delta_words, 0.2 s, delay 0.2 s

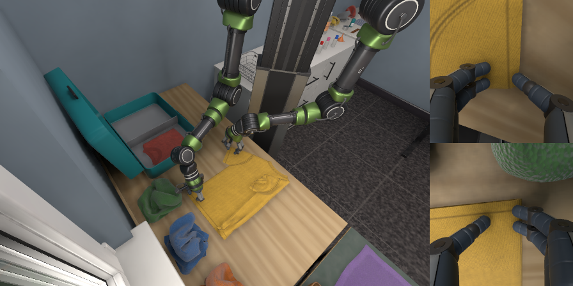R -60 924 463, -1 100 2, -62 -2 78, 28, tips 0 -23 145, 12 22 147, -12 22 147. L 122 923 728, 2 100 -1, -89 3 46, 28, tips 0 23 145, 12 -22 147, -12 -22 147. Base. Camera 942, 3 77 64, 100 -3 0

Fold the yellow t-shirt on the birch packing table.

R right 1 down 4 tipaway 0 close 3t500503499i500497499m500497499 L right 2 down 4 away 1 tipaway 0 close 3t500497500i500503499m500503499 B500500500
